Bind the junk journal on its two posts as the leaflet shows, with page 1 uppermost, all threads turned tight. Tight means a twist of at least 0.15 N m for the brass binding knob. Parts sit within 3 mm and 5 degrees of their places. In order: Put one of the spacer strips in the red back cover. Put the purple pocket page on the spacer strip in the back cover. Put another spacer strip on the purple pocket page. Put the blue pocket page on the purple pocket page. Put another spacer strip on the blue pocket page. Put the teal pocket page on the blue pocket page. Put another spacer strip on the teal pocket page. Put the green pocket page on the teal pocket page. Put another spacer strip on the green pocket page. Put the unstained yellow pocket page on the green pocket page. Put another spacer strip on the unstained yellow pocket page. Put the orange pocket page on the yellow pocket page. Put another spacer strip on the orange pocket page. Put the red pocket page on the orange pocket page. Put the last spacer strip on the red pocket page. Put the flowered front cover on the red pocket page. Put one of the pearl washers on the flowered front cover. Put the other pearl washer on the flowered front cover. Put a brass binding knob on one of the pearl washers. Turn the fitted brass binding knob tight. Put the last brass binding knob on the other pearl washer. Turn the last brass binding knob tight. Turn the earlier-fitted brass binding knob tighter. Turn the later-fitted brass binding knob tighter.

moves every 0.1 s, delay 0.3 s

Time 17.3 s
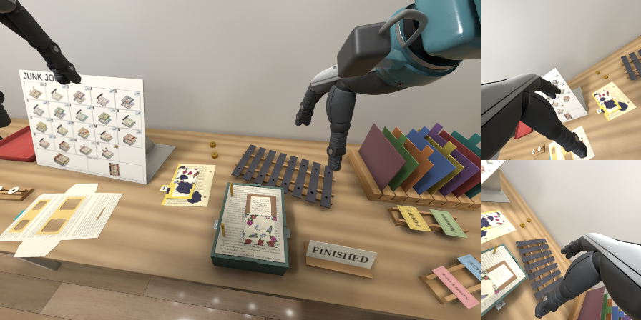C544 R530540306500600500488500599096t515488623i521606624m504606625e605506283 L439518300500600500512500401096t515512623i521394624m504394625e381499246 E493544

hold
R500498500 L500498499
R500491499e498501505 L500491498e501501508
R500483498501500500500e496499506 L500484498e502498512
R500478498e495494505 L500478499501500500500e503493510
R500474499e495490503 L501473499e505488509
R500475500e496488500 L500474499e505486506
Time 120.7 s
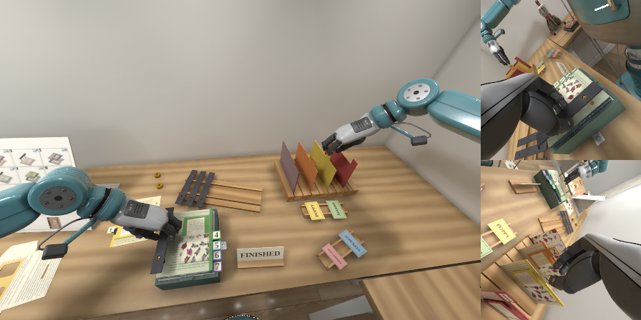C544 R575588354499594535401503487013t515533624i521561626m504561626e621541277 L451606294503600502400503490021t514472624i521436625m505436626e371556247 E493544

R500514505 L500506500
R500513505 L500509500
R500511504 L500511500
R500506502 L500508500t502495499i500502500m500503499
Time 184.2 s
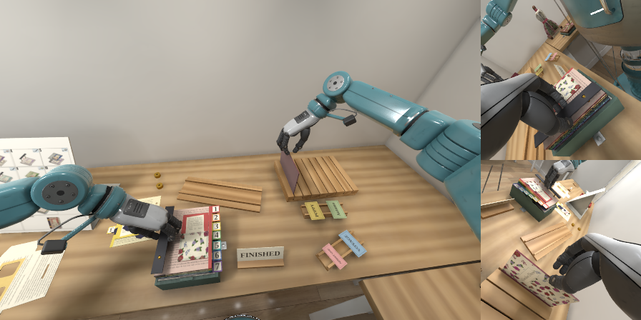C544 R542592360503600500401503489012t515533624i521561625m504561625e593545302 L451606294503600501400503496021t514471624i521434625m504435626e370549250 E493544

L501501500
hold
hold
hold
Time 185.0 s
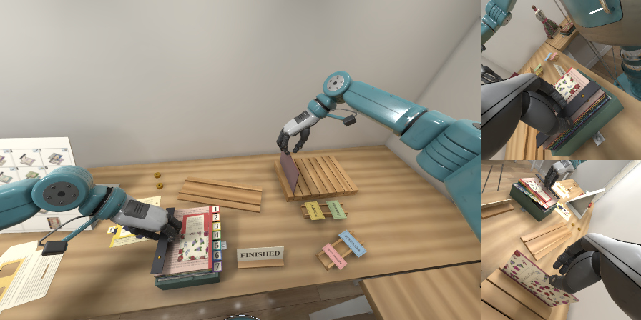C544 R542592360503600500401503489012t515533624i521561625m504561625e593545302 L451606293503600501400503496021t514471624i521434625m504435626e370549250 E493544

R501514500e500503500
R501511500 L500501500
R501506500
R500503500 L500500500
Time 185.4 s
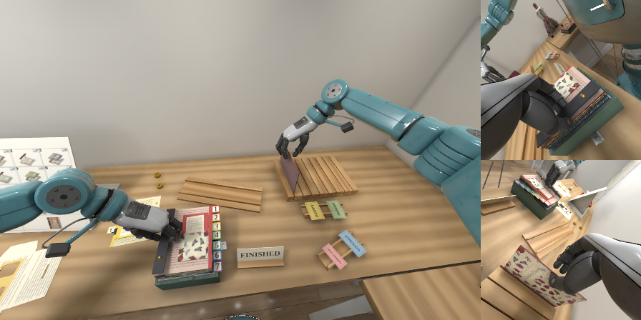C544 R542598360502600500401502489016t515531624i521562625m504563625e593548302 L451608294503600501400503494021t514471624i521434625m504436626e370550250 E493544

hold
hold
Rt500502500i500497500m500498500 Lt500496500m500502500
Rt500504500i500495500m500496500 Lt500499500i500501500m500501500
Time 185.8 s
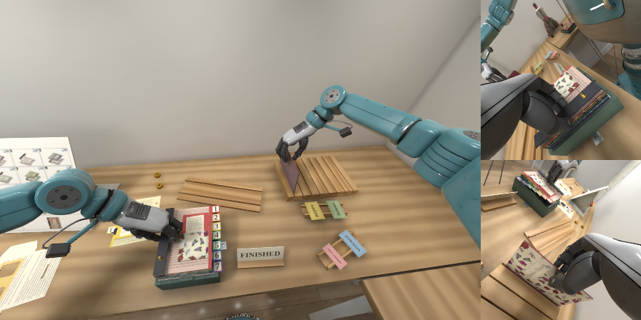C544 R543601360502600500401502489016t515531624i521562625m504563625e593549301 L451608293503600501400503494021t515471624i521435625m504436625e370550250 E493544

Ri500495500m500496500 Lt500501500i500499500m500499500
Rt500504500i500495500m500496500 Li500498500
Rt500503500i500495500m500496500 Lt500502500i500498500m500498500
Rt500503500i500495500m500495500 Lt500503500i500497500m500497500
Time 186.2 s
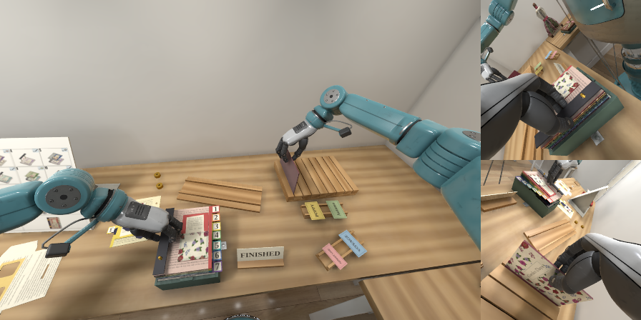C544 R543601360502600500401502489012t515533624i521560625m504561625e593549302 L451608294503600501400503494021t514472625i521435625m504436625e370550250 E493544

Rt500503500i500495500m500495500 Lt500504500i500496500m500495500
Rt500504500m500495500 Lt501504500i500497500
Rt500504498i499496498m501500499 Lm500497500
Rt501512496i499492496m501498498
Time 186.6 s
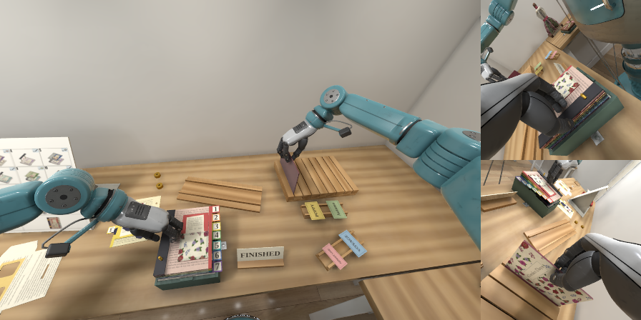C544 R543601360502600500401502489003t515537624i521554626m504555625e593549302 L451608294503600501400503494026t514474624i521432625m504433625e370550250 E493544

Rt502519492i499488494m501496497
Rt502519492i499487494m500495497
Ri498486494m500494497
hold
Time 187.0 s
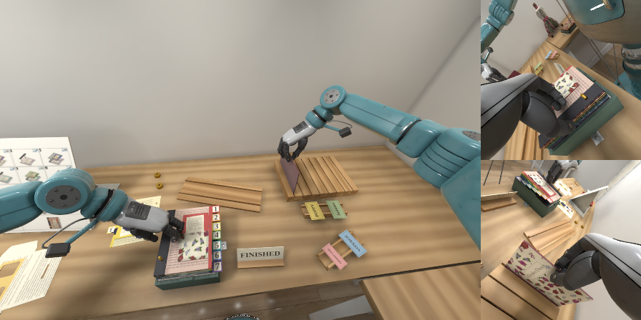C544 R543601360502600500401502489000t515538624i521552625m504553625e593549302 L451608294503600501400503494033t515477624i521429625m504429625e370550250 E493544

Rm500495498 L500499500
L500495500
R500499500 L499489500
R500495500 L498477500500499500500
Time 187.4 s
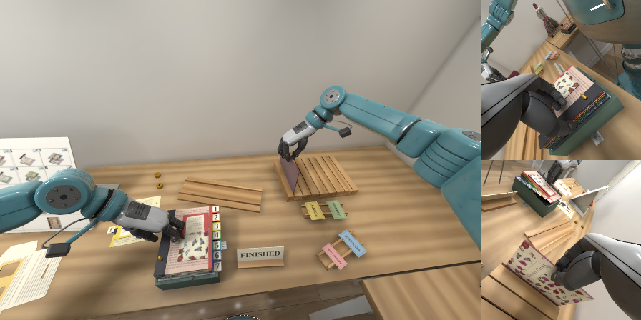C544 R543601360502600500401502489000t515540623i520552625m504553624e593549302 L451608294503600501400503494033t515477624i521429625m504429625e370550250 E493544

R499491500 L493468500500497500500e495483493
R499484499 L472476501500491500500
R499476499 L449491503500483500500
R497464497499501499500 L436501503499478500500
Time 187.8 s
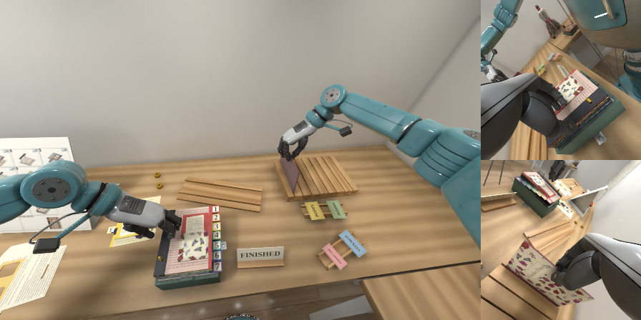C544 R543600360502600500401502489000t515540623i519552625m504553624e593549301 L450600294503600502400503493033t515477624i521429625m504429625e370548249 E493544

R496457492497504499500 L433504503499477500500
R497462480491512499500e514481493 L433505503499477500500
R497471468484520498500 L433506503499477501500
R497476462481524498500 L433505503500477501500
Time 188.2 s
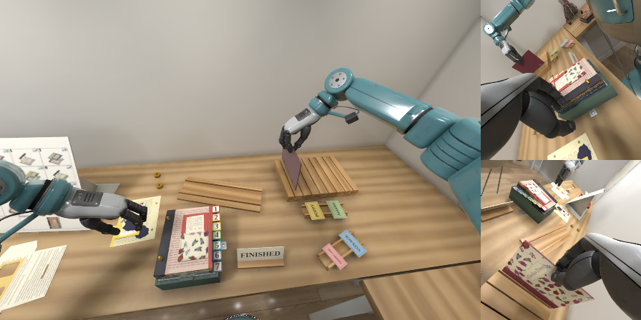C544 R542587359503600499401503490000t515540623i519552625m504553624e594544302 L428597295503600502406503467033t515477624i521429625m504429625e365542233 E493544

R497479462480525498500 L434505503500478501500
R497482465479525498500 L441505503499480501500
R497485468479525498500 L451504502499483501500
R497487471480526498500 L465503502500488501500
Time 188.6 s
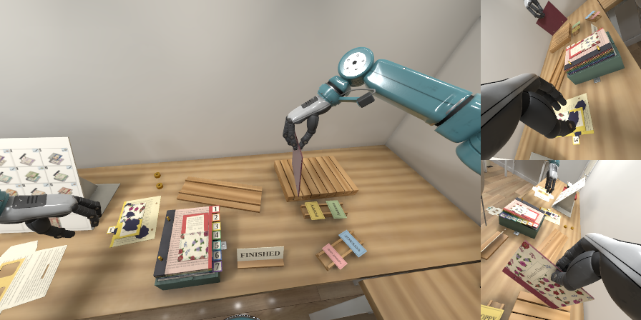C544 R540575344502597476402507518000t515540623i519552625m504553624e602538297 L399599296502600502422503437033t515477624i521429625m504429625e364539215 E493544

R497489472480526498500e516493485 L479502501500493501500
R497492474479526498500e515493485 L491501500
R498494477479525498500 L497500500500499500500
R498496480480525498500
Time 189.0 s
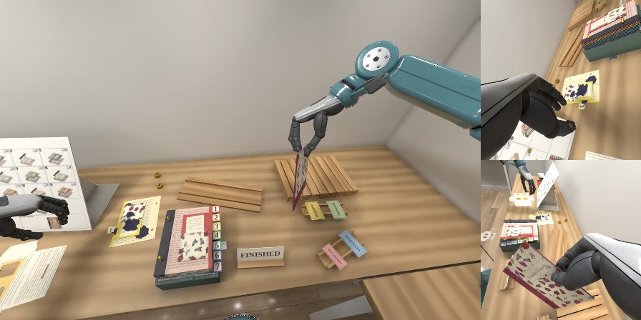C544 R539568330491586450415520550000t515540623i519552625m504553624e610536291 L380600297501600502438502422033t515477624i521429625m504429625e364537210 E493544

R498499482480525498500
R497501484480525498500
R497503486480525497500
R497506488480526497500
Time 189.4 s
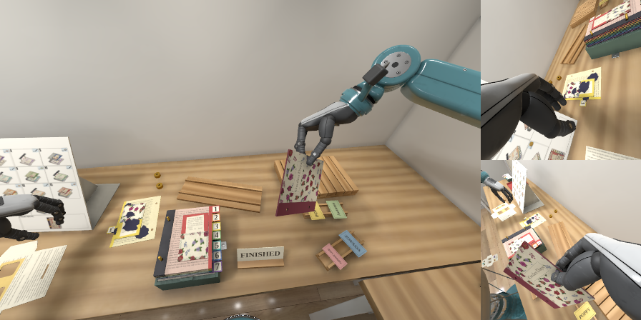C544 R537565319471569434439540568000t515540623i519552625m504553624e616534285 L379600297501600501439502421033t515477624i521429625m504429625e364537210 E493544

R497508490480526498500
R497510493480525498500
R497512495480525498500
R496515497480525497500e506500491
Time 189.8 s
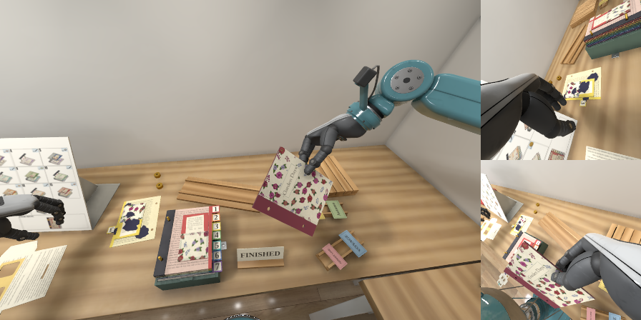C544 R534566313447550432468563571000t515540623i519552625m504553624e620535279 L379600297501600501439502421033t515477624i521429625m504429625e364537210 E493544

R496517499480525497500
R496518502480525498500
R496521504480525498500
R495523506481525497500
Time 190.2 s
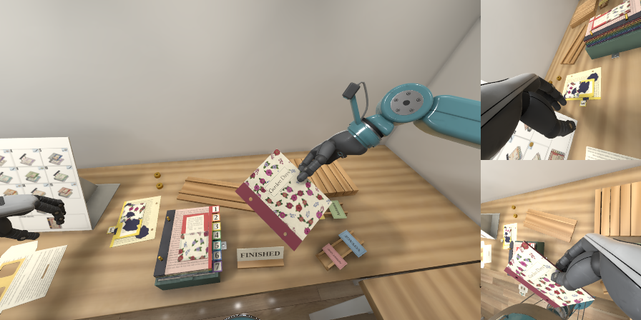C544 R532572312425534443495583556000t515540623i519552625m504553624e623536275 L379601297501600501439502421033t515477624i521429625m504429625e364537210 E493544

R494525508481525497500
R495523509482523498500
R496521509484520498500
R497516508489514498500
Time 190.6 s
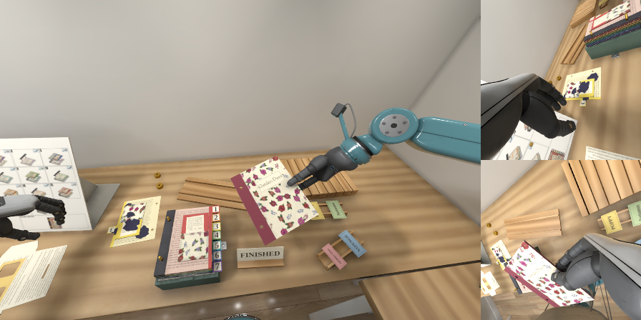C544 R529581315409523466514595528000t515540623i519552625m504553624e624538274 L379601297501600501439502421033t515477624i521429625m504429625e364537210 E493544

R497510505494508499500
R499504502498504500500
hold
hold
